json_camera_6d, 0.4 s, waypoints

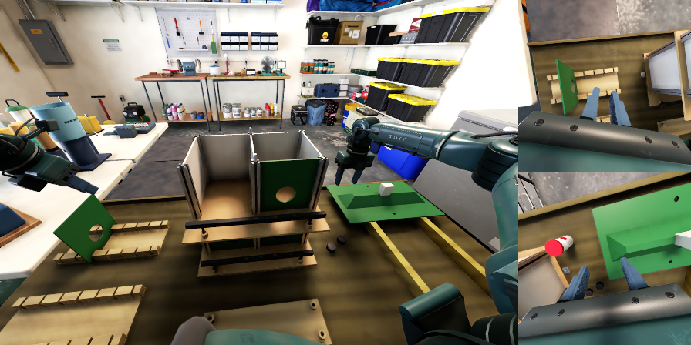R 329 32 654, 0 82 58, 99 -6 9, 57. L -435 40 436, 10 52 85, 97 14 -20, 20. Base. Head -18 35. Camera 561, 0 -81 -58
{"right": {"position": [0.329, 0.032, 0.654], "rotation": [-0.109, -0.575, 0.811, 0.994, -0.063, 0.089], "gripper": 0.057}, "left": {"position": [-0.435, 0.040, 0.436], "rotation": [0.222, -0.846, 0.485, 0.970, 0.139, -0.201], "gripper": 0.020}, "base": [0.000, 0.000, 0.000], "head": [-0.310, 0.619]}

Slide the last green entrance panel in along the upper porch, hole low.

{"right": {"position": [0.329, 0.032, 0.654], "rotation": [-0.109, -0.575, 0.811, 0.994, -0.063, 0.088], "gripper": 0.057}, "left": {"position": [-0.542, 0.092, 0.496], "rotation": [-0.085, -0.940, 0.331, 0.995, -0.061, 0.083], "gripper": 0.020}, "base": [0.000, 0.000, 0.000], "head": [-0.308, 0.618]}
